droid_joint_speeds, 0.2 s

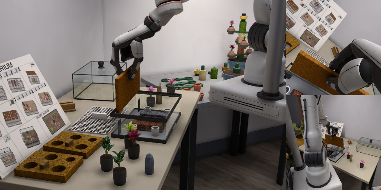R joints -69 4 123 -64 36 69, 332 473 198, 7 -1 -100, 85 53 6, 6, tips 20 52 176, 33 79 178, 8 80 177, -15 61 79, -31 59 72. Torso joints 514. Base. Camera -673 1294 526, 71 -64 -30, -67 -75 0

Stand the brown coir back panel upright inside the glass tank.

[-0.02, 0.04, 0.02, -0.11, -0.04, 0.16, 1.00, 0.000, 0.000, 0.000, 0.000, 0.000, 0.000, 0.000, 0.000, 0.000, 0.000, 0.000, 0.000, 0.000, 0.000, 0.000, 0.000, 0.000, 0.000, 0.00]
